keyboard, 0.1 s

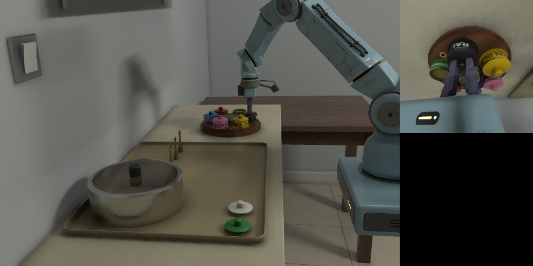R 166 388 1468, -1 100 -1, -6 -1 -100, 15. Base. Camera 457, -2 30 95, 100 5 0

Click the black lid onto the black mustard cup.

> x15
